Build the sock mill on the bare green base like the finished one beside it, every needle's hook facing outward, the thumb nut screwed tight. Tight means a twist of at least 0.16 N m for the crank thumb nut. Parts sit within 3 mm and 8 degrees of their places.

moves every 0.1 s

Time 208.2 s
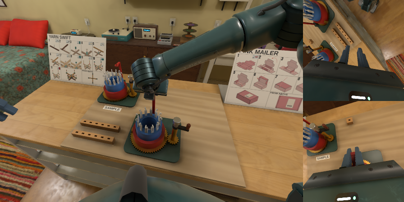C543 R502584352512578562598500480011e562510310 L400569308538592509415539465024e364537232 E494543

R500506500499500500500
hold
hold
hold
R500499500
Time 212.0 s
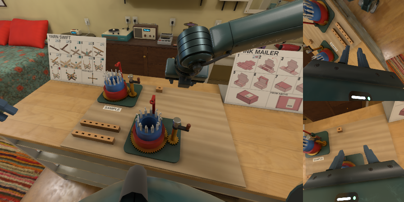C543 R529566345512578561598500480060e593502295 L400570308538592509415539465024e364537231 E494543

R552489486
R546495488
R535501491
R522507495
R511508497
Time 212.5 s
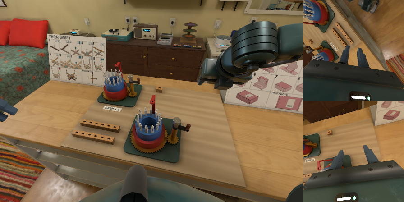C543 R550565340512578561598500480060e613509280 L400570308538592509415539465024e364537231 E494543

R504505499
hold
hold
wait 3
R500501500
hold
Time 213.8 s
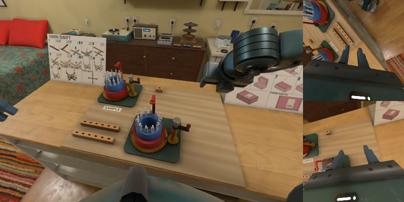C543 R552566339512578561598500480060e614510280 L400570308538592509415539465024e364537231 E494543

hold
hold
hold
hold
hold
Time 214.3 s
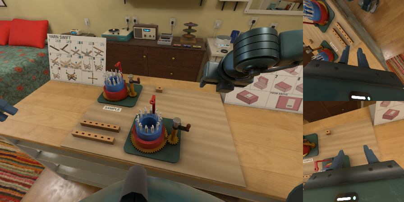C543 R552566339512578561598500480060e614510280 L400570308538592509415539465024e364537231 E494543

done
